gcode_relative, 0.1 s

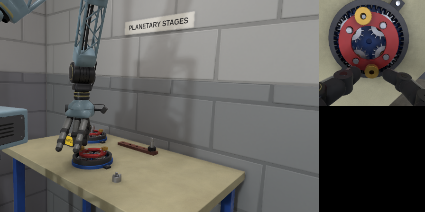R 541 8 81, 0 0 -100, -97 -26 0, 34, tips 0 -30 176, 30 123 159, 0 28 178, -30 125 157. Base. Camera -239 -569 348, 94 31 -11, 32 -95 5

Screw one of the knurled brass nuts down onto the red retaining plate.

G91 G1 X0.2 Y-0.2 Z-2.4 A0.0 B0.0 C0.0 S33.4
